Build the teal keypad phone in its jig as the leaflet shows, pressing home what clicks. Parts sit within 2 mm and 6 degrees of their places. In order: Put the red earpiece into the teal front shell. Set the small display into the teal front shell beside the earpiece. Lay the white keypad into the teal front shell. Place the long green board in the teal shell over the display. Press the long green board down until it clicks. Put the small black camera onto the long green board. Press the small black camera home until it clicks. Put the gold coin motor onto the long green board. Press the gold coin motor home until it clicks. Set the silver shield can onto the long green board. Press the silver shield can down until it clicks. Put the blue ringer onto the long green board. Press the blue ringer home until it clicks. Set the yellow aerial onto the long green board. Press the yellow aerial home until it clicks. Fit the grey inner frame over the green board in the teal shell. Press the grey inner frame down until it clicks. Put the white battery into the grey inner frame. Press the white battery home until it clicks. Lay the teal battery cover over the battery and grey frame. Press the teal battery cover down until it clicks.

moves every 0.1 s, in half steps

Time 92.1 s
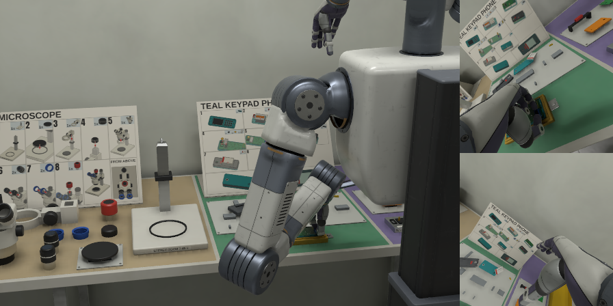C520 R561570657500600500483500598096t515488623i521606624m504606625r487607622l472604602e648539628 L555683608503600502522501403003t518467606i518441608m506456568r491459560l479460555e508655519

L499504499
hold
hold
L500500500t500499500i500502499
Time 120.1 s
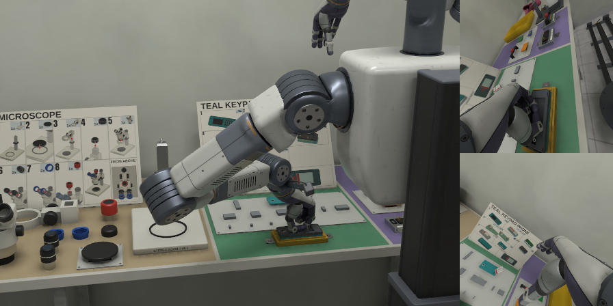C520 R562570656500600500483500598096t515488623i521606624m504606625r487607622l472604602e648539628 L545683610497600498428496430000t517461606i520450607m506456574r490459566l479461559e467627541

L492540494499482501500
L490544496496486501500t501498499i499501500
L489544497t502493496i500506497m500500498r500500498l500500498
L489544497494494503500t504488493i502511494m500500497r500500497
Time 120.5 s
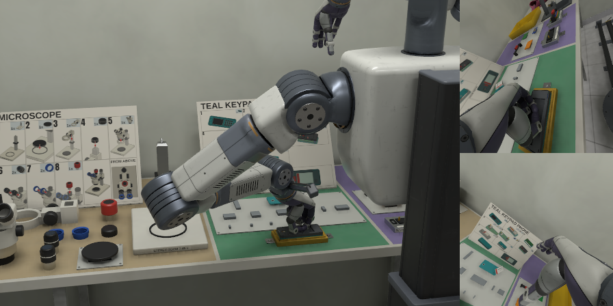C520 R562570656500600500483500598096t515488623i521606624m504606625r487607622l472604602e648539628 L545684609498600498433497426000t515461604i520450605m506456573r490459565l478461558e468629539

Lt504485493i502511494m500500497l501500497
Lt504485493m500500497r500500497
L487538498494500506500
L492516500494518506500t503493498i501502498m500500499r500500499
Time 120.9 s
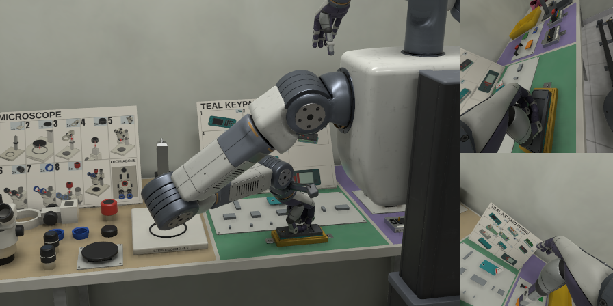C520 R562570656500600500483500598096t515488623i521606624m504606625r487607622l472604602e648539628 L545684610498600499433498426000t516461604i520451605m507456570r491460562l479461556e468629539

L497490503496536504500t501507503i498487502m500500502r500500502l500500502
L504470518497536503500t500518503i497477502m500500504
L511454540500530506500t499520503i496477502m500500504
L518462568503534509500t500515502r499500502l500500502
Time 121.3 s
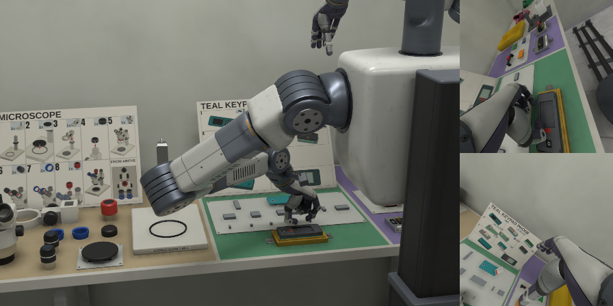C520 R561570657500600500483500598096t515488623i521606624m504606625r487607622l472604602e648539628 L545678615493600498417493445020t516477607i517428607m506456574r491460564l479461558e467625548

L524478594504544510500t500507499
L527488612505552511500r500500502
L526494617507554513500
L525496615510556513500
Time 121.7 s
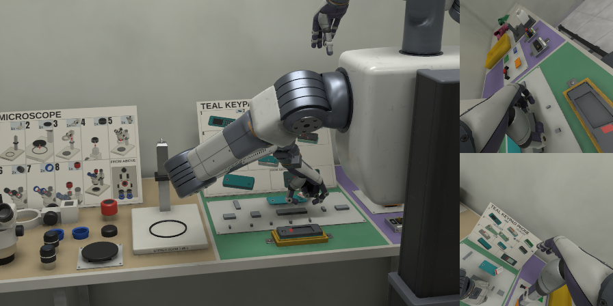C520 R561570657500600500483500598096t515488623i521606624m504606625r487607622l472604602e648539628 L551676638486599506403487478026t516481606i517425607m506456574r490460566l479461559e477625570

L523496611510556510500
L525498612511556509500
L523504611513556507500
L518508602515556507500
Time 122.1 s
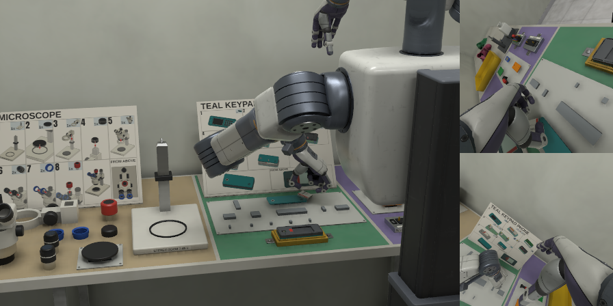C520 R561570657500600500483500598096t515488623i521606624m504606625r487607622l472604602e648539628 L556675661485597520403482517026t516481606i517425607m506456574r490460566l479461559e493621591

L514508587514554506500
L507510562513546504500
L502512540510534504500
L498510518507520502500
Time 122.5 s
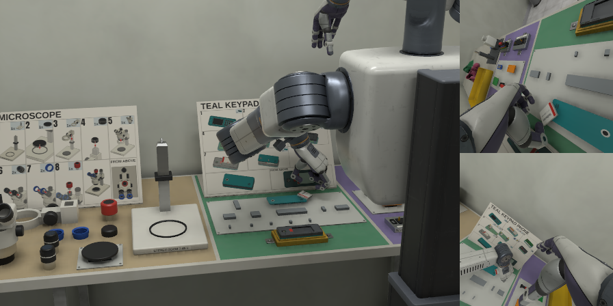C520 R562570657500600500483500598096t515488623i521606624m504606625r487607622l472604602e648539628 L558677673490595530412477541026t516481606i517425607m506456574r490460566l479461559e506617601

hold
L499500501
hold
hold
hold
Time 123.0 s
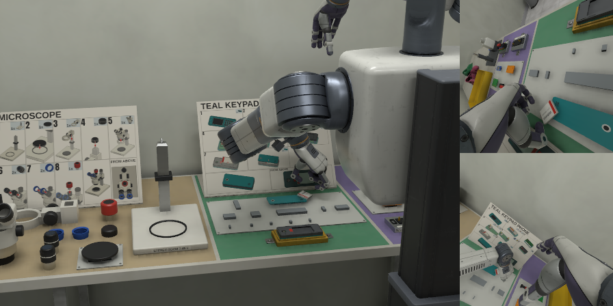C520 R561570657500600500483500598096t515488623i521606624m504606625r487607622l472604602e648539628 L558677674491594532413477544026t516481606i517425607m506456574r490460566l479461559e507616601

L499508501490496507500
L497514503479494512500
L500516503476494515500
L499518501476494515500
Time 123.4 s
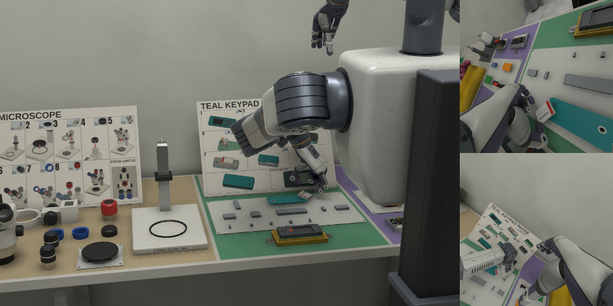C520 R561570657500600500483500598096t515488623i521606624m504606625r487607622l472604602e648539628 L557680674482597518414476544026t516481606i517425607m506456574r490460566l479461559e514614605

L496520499484496510500
L493522498
L492522497
L493518498
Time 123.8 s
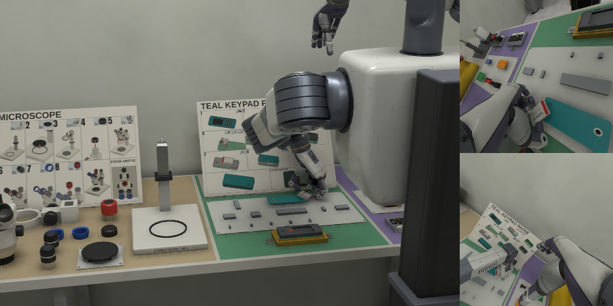C520 R561570657500600500483500598096t515488623i521606624m504606625r487607622l472604602e648539628 L555685673479597513414476544026t516481606i517425607m506456574r490460566l479461559e521613607

L497510500
hold
hold
hold
Lt500496500i500505500
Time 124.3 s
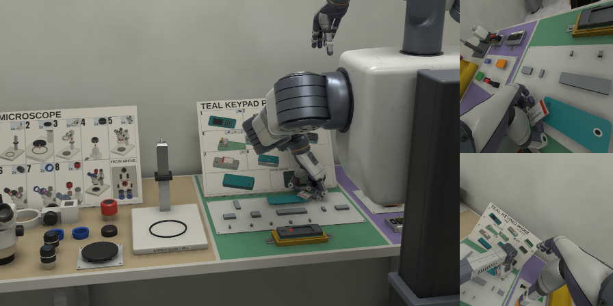C520 R561570657500600500483500598096t515488623i521606624m504606625r487607622l472604602e648539628 L555685673479597513414475544026t516481606i517425607m506456574r490460566l479461559e522613607

hold
hold
Li501505500
Lt501499500
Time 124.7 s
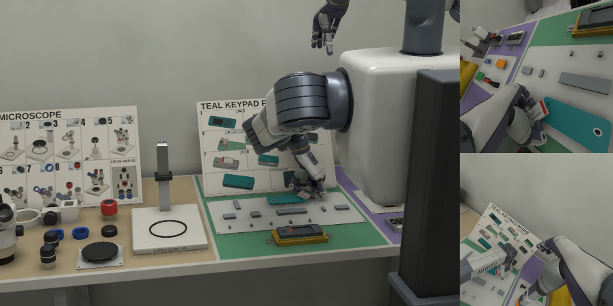C520 R561570657500600500483500598096t515488623i521606624m504606625r487607622l472604602e648539628 L555685673479597513414475544020t516478606i517430607m506456574r490460566l479461559e522613607

Li501505500
Lt500501500i500501500
Lt500497499i500502499m500500499r500500499l500500499
Lm500500497r500500497l500500497
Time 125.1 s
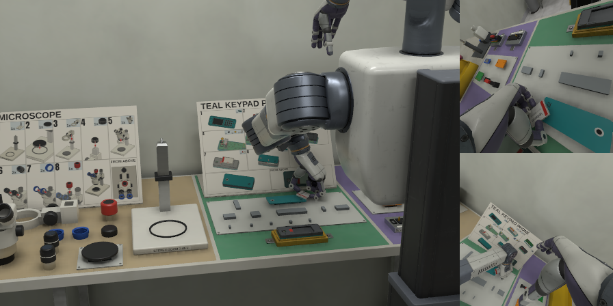C520 R561570657500600500483500598096t515488623i521606624m504606625r487607622l472604602e648539628 L555685673479597513414475544018t517478606i517433608m506456574r490460566l479461559e521613607

Lt500495499i500504499l501500497
Lm500500497r500500497
Lm500500497r500500497l501499498
Li501505498m500500497l500500498
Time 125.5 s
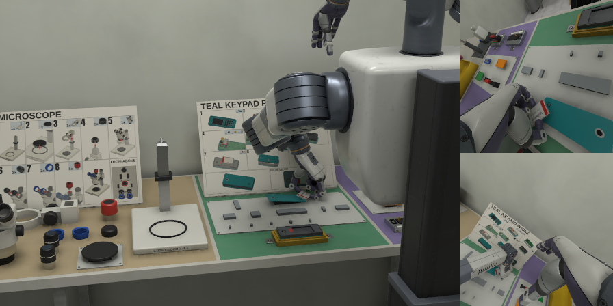C520 R561570657500600500483500598096t515488623i521606624m504606625r487607622l472604602e648539628 L555685673479597513414475544017t517476607i517432608m507456570r490460562l479461556e521613607

Lm500500497r500500497l500500498
L499492499m500500497l500500498
L499482496500502500500
L495474477500512497500m500500497r499499498l500499499
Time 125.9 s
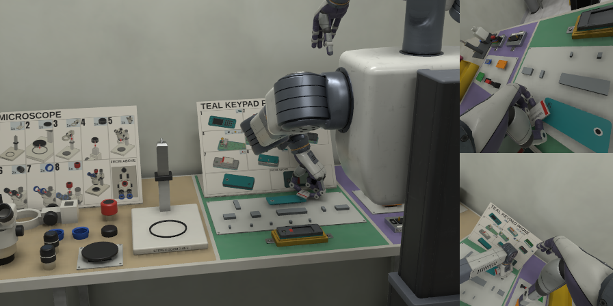C520 R561570657500600500483500598096t515488623i521606624m504606625r487607622l472604602e648539628 L555684673479597514414475545017t517476607i517432608m507456566r491460559l479460553e520613607

L492470455499522493500
L487476423499532490500e413518464
L485480404497538489500
L484486391495540489500t499497498m500499500r500499499l500499499
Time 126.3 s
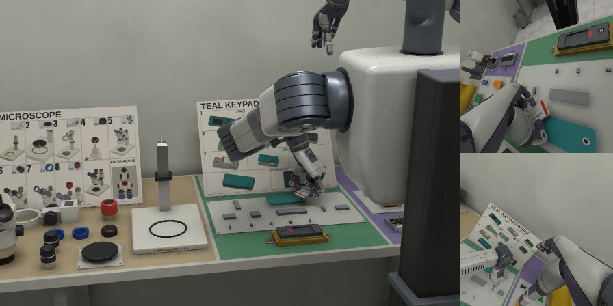C520 R561570657500600500483500598096t515488623i521606624m504606625r487607622l472604602e648539628 L553678659488598517424480562017t517476607i517432608m507456564r490459558l478460553e504616600

L484490388495540489500
L484492388495540489500
L484494388493542490500
L484496388490542490500
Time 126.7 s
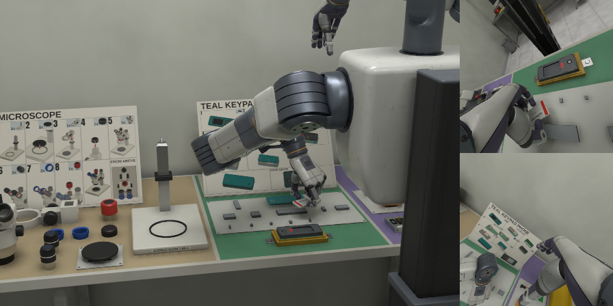C520 R561570657500600500483500598096t515488623i521606624m504606625r487607622l472604602e648539628 L550676636500599516444487582018t517476607i517432608m507455564r490458557l478459552e489620589

L485498389490542490500
L485502398490540490500e461502462
L488504409489540491500
L491508436490536493500
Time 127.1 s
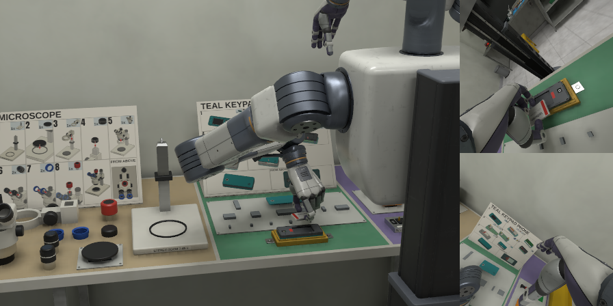C520 R561570657500600500483500598096t515488623i521606624m504606625r487607622l472604602e648539628 L548676615510599509469495595018t517476607i517432608m507455564r490458557l478459552e481621581

L494510459492532494500
L498508480494520497500
hold
hold
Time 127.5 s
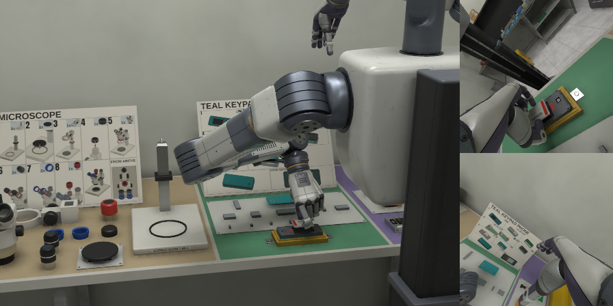C520 R561570657500600500483500598096t515488623i521606624m504606625r487607622l472604602e648539628 L547678609514599503484499599018t517476607i517432608m507455564r490458557l478459552e481622580

hold
hold
L500512500500498497500
L503522500499496496500
L501524499
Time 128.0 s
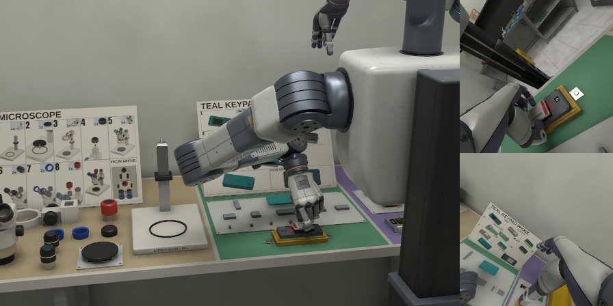C520 R561570657500600500483500598096t515488623i521606624m504606625r487607622l472604602e648539628 L547679609515599503483500598018t517476607i517432608m507455564r490458557l478459552e481623579

L501514501
L500508500
hold
hold
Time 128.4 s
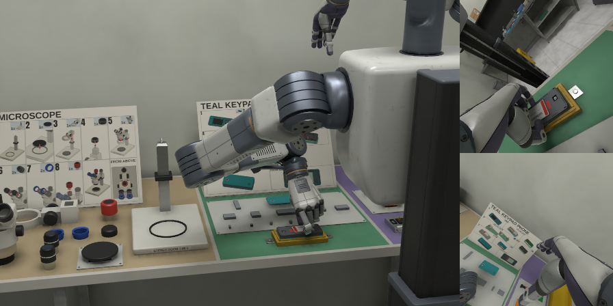C520 R561570657500600500483500598096t515488623i521606624m504606625r487607622l472604602e648539628 L547682609516599502482501598018t517476607i517432608m507455564r490458557l478459552e482624579

L500500500t500498499i501504499
Lt500499500i500501500
L500498500t500501500i500499500
L500496500t499504500i499497500
L500492500t499505500i499496500
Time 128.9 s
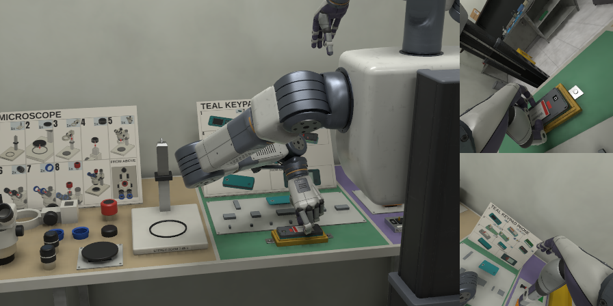C520 R561570657500600500483500598096t515488623i521606624m504606625r487607622l472604602e648539628 L547681609516599502482501598019t517477607i517431608m507455564r490458557l478459552e482623579

L500488500501498501500t500503500i500496500m500501504r500501502l500501502
L500488500500490506500i500497500m500500506r500501504l500500503
L500492500498482510500m500500506l501502505
L503494500496478513500m500500505l500500503
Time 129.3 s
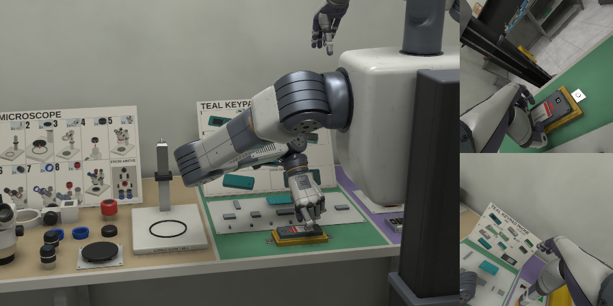C520 R561570657500600500483500598096t515488623i521606624m504606625r487607622l472604602e648539628 L547679609513599503477500597024t516480607i517427608m507456569r490459560l478459554e481623579

L503494500495476515500m500501504r500500502
L503496500495476515500r500500502l500500502
L500498500496478513500
L500500500496484507500r500500502
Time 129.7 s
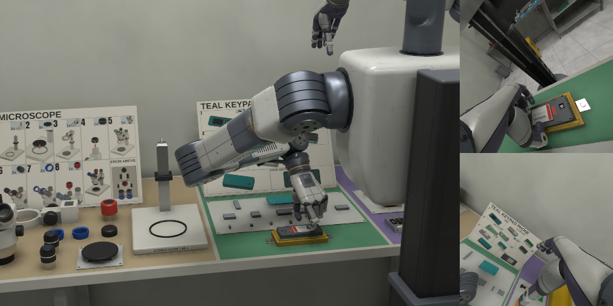C520 R561570657500600500483500598096t515488623i521606624m504606625r487607622l472604602e648539628 L547678609502600501461500592024t517480607i517426608m507457574r490459563l478460557e481623579

Lm500500501r500500502l501500501
Lr500500502
Lr500500502l500501501
Ll500501501
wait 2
L500502500t500494500i500505500
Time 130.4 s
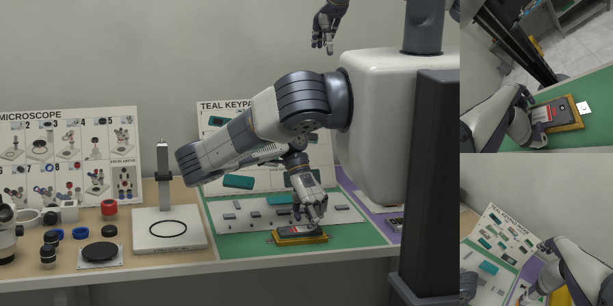C520 R561570657500600500483500598096t515488623i521606624m504606625r487607622l472604602e648539628 L547678609500600500457500590024t517480607i517426608m507457574r490459566l478461560e482623579

hold
Li500505500
L501502501i501505500
L503504500i501505500
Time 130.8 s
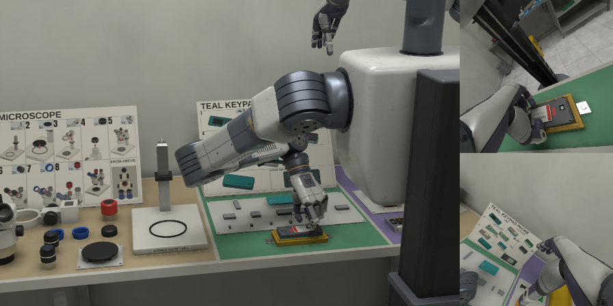C520 R561570657500600500483500598096t515488623i521606624m504606625r487607622l472604602e648539628 L547679609500600500457500590015t517475607i517432608m507457574r490459566l478461560e482623579

Lt500503499i501505500
L500504500t500504499i500505500
L500504500i500505500
L500504500i500505500
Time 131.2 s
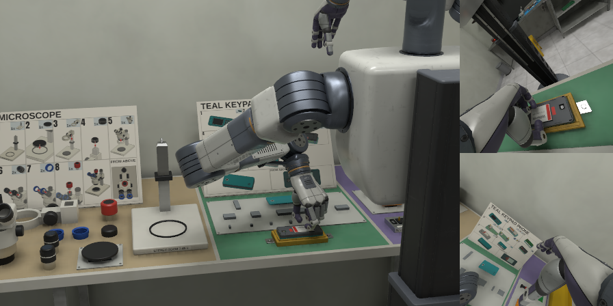C520 R561570657500600500483500598096t515488623i521606624m504606625r487607622l472604602e648539628 L548680609500600500457500590015t516478606i518438608m507457574r490459566l478461560e482624579

L500504500501500501500i501505500
L500506500i501505500
L500506500i501505500
L500512500500492500500i500505500
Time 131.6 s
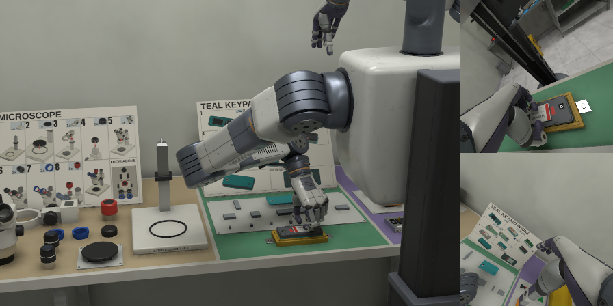C520 R561570657500600500483500598096t515488623i521606624m504606625r487607622l472604602e648539628 L548681609500600500457500590013t517478606i519444608m507457574r490459566l478461560e482624579

L499518501500484500500i500501499
L497520503500482500500t501495499i501504497m500500499r500500499l501500499
L496524504500484500500t501489498i501507497m500500497r500500497l501500497
L494530506500488500500t502485496i502511494
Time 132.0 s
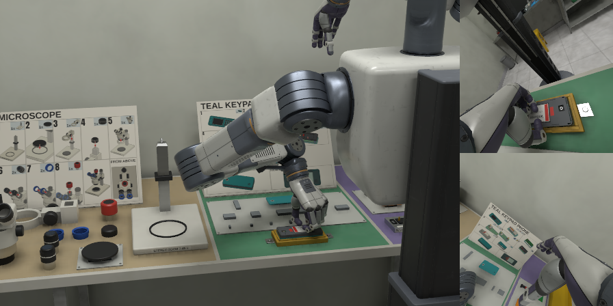C520 R562570656500600500483500598096t515488623i521606624m504606625r487607622l472604602e648539628 L548682609500600500448500586008t516476605i520448605m507457574r490459565l479461559e481625577

L494534503500490500500t502487497i502510496m500500497r500500497
Lt502490498i502509497m500500497r500500497l501500497
Lt501492499i501509498m500500497
Lt502492498m500500497r500500497
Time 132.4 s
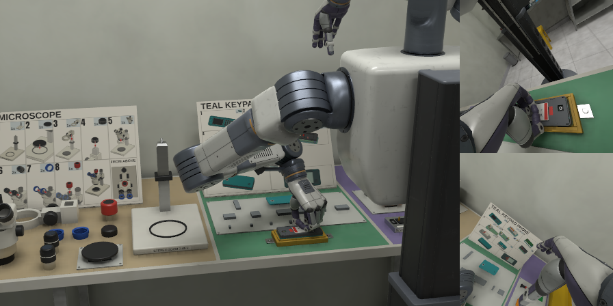C520 R562570656500600500483500598096t515488623i521606624m504606625r487607622l472604602e648539628 L547683610500600500444500583000t518464603i520453603m507457569r490460561l479461555e481625576

Lt502491497i502509496m500500497r500500497l500500498
L496528499500502500500t502492498
L499508496500518500500t501498501i500500501m499500500r500500501l500499500
L501486496500530500500t498511506i497482506m500500505l500500502
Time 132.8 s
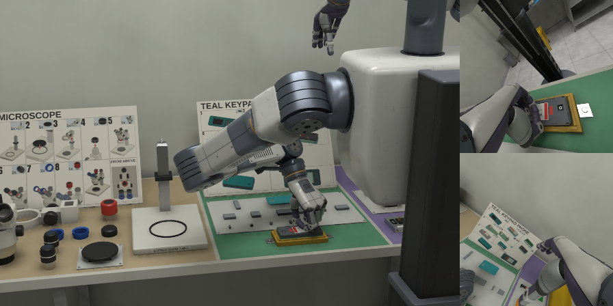C520 R562570656500600500483500598096t515488623i521606624m504606625r487607622l472604602e648539628 L547683610500600500445500583000t518463603i520452604m507457567r490460559l479461553e481625577

L501470501500516500500t497520505i495469505m500500505r500499505l500500504
L500460514500492500500t498519504i496471504m500500503r500500504l500500504
L497470525501470501500t499514502m500500504r500500504l500500503
L495482538501454501500t500506500i499494500e485488493
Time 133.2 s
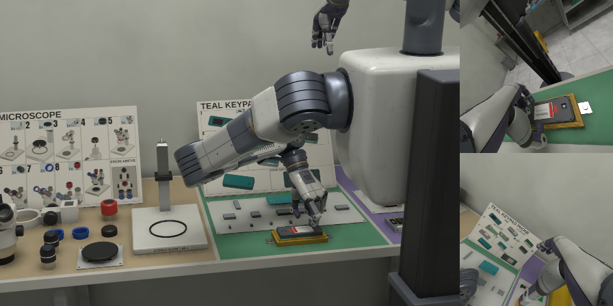C520 R561570657500600500483500598096t515488623i521606624m504606625r487607622l472604602e648539628 L547676612499600500446500584029t515483609i516422610m506457572r490460564l479461558e481623579

L493490545500442500500r500500502l500500502e480492485
L493494548501434499500e479496478
L493498545501430499500
L495498544501432499500
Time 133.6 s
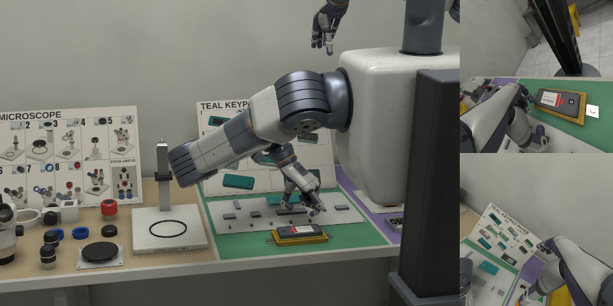C520 R561570657500600500483500598096t515488623i521606624m504606625r487607622l472604602e648539628 L546675621500600500415500552032t515486609i515420610m507457574r490460566l479461559e477622575

L493498545500430500500
L495498547500430500500
L493500548501430499500
L495502547503430500500
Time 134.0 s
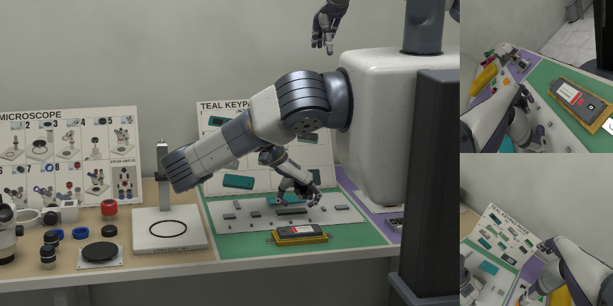C520 R561570657500600500483500598096t515488623i521606624m504606625r487607622l472604602e648539628 L545675631500600499400500505033t515486609i515420610m507457575r490460566l479461560e474623570

L495502544501432501500
L495500544500430500500
L495500544501430499500
L495502547503430500500
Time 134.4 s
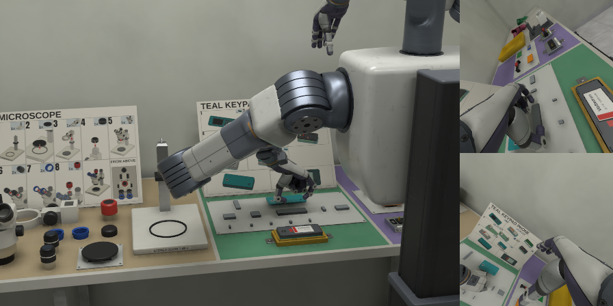C520 R561570657500600500483500598096t515488623i521606624m504606625r487607622l472604602e648539628 L544675639500600499408500462033t515486609i515420610m507457575r490460566l479461560e473624566

L496502545501430501500
L496502545500430500500
L495504544500432500500
L495504547500430500500
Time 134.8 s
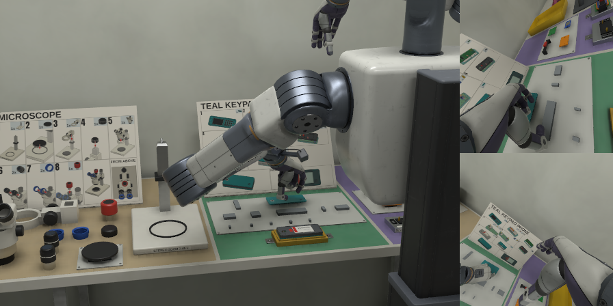C520 R561570657500600500483500598096t515488623i521606624m504606625r487607622l472604602e648539628 L543675650500600500442500419033t515486609i515420610m507457575r490460566l479461560e477629566

L495504547501430501500
L496504545501430501500
L495506544501432501500
L495508544500438500500
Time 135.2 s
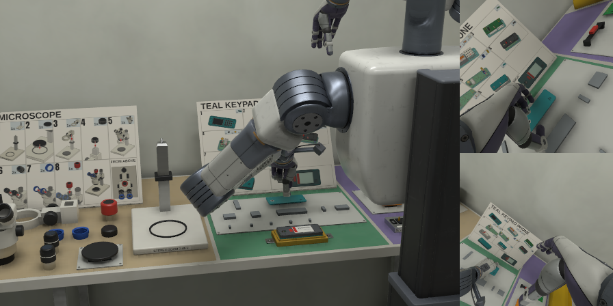C520 R561570657500600500483500598096t515488623i521606624m504606625r487607622l472604602e648539628 L541676660500600500487500401033t515486609i515420610m507457575r490460566l479461560e488636569

L495512541500450500500e549516528
L496514534500462503500
L497510520500478503500
hold
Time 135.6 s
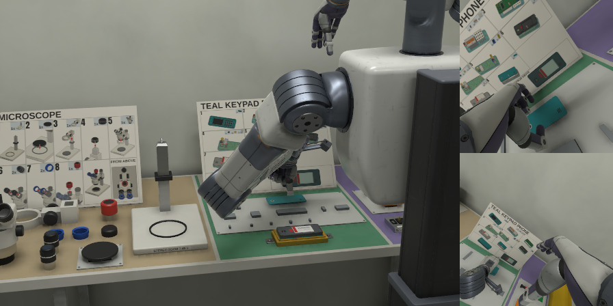C520 R561570657500600500483500598096t515488623i521606624m504606625r487607622l472604602e648539628 L541678666500600500515500401033t515486609i515420610m507457575r490460566l479461560e496639574

hold
hold
hold
hold
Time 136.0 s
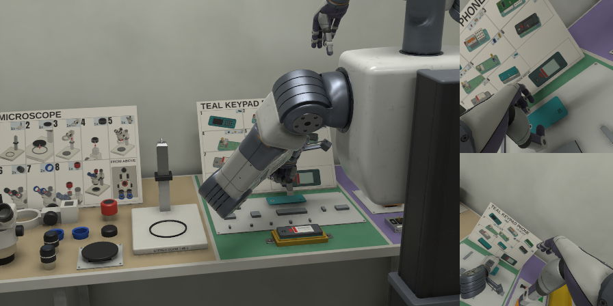C520 R561570657500600500483500598096t515488623i521606624m504606625r487607622l472604602e648539628 L540678666500600500516500401033t515486609i515420610m507457575r490460566l479461560e496639574

L499514499500498500500
L497528497
L497532497
L499528499500498500500
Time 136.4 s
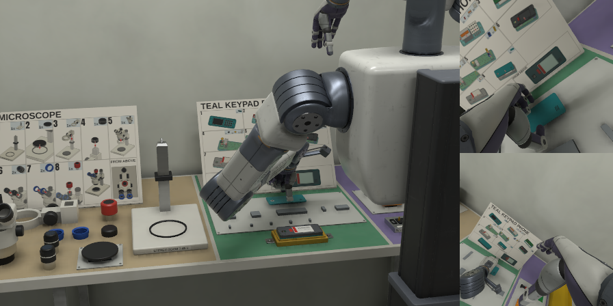C520 R561570657500600500483500598096t515488623i521606624m504606625r487607622l472604602e648539628 L540683666500600500517500401033t515486609i515420610m507457575r490460566l479461560e497640573

L500522500
L500518500
L500510500
hold
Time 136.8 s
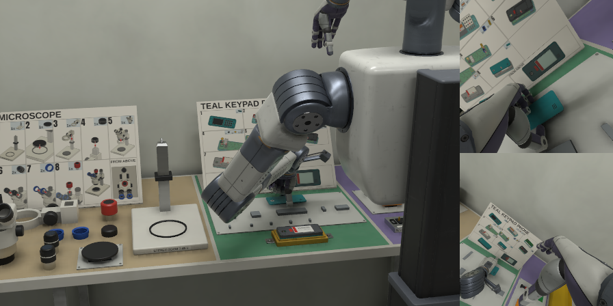C520 R561570657500600500483500598096t515488623i521606624m504606625r487607622l472604602e648539628 L540686666500600500518500402033t515486609i515420610m507457575r490460566l479461560e498641572

hold
Lt501496498i501505498
Lt501495498
hold
Lt500500501i500499500
Lt500498501i500502500m500500498r500500498l500500498
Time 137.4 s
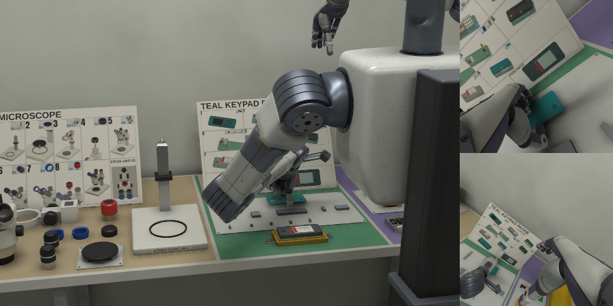C520 R561570657500600500483500598096t515488623i521606624m504606625r487607622l472604602e648539628 L540686666500600500518500402028t516483607i516423608m507457575r490460566l479461560e498641572

Lt500498500m500500497r500500497
L500502500t500497499m500500497l501500497
Lt500496498i500503498m500500497r500500497
Lt501495498i501505498m500500497r500500497l501499498
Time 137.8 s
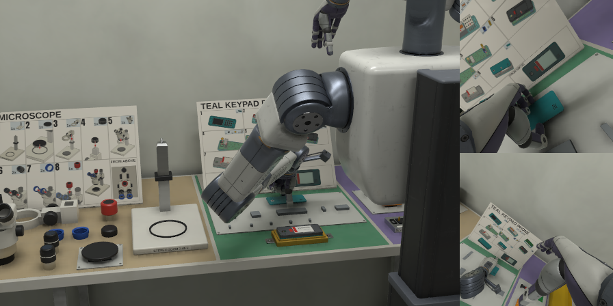C520 R561570657500600500483500598096t515488623i521606624m504606625r487607622l472604602e648539628 L540686666500600500518500402028t516483607i516423608m507457571r491460562l479461556e498641572

Lm500500497l500500498
Lt500495499m500500497r499499497l500500498
L500500500i501506499m500500497l500500498
L500492500m500500497r500499497l500499498
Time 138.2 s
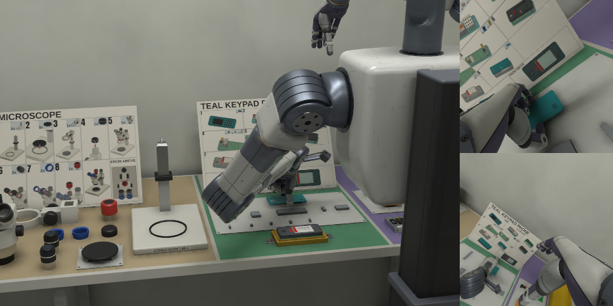C520 R561570657500600500483500598096t515488623i521606624m504606625r487607622l472604602e648539628 L540686666500600500518500402028t516482607i516423608m507457567r490459559l479460554e498641572

L501484496
L502472479501500499500t500494499m500499497r500499498l500499498
L502468456500500497500
L501472432500500497500
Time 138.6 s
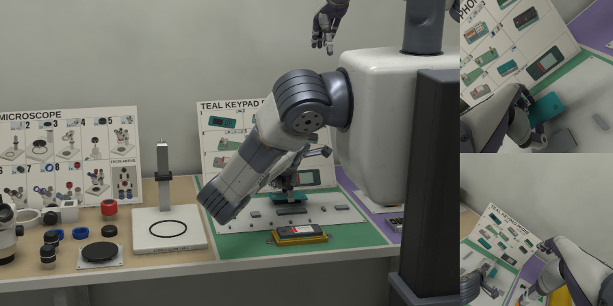C520 R561570657500600500483500598096t515488623i521606624m504606625r487607622l472604602e648539628 L540681660501600500518500402028t516482607i516423608m507456564r490458557l478459552e495641570

L505478415m500499499r500499499l500499499e463504450
L506484408500502497500
L506486405
L506490405
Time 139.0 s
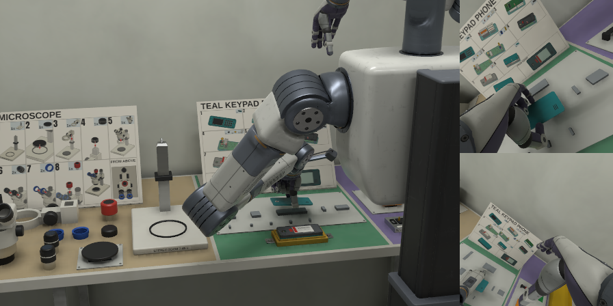C520 R561570657500600500483500598096t515488623i521606624m504606625r487607622l472604602e648539628 L541677643502600501517501401028t516482607i516423608m507455563r490457556l478458551e488642558

L506490405499500499500
L506492405500500497500
L508494404e470492437
L506498408499500499500e473490440
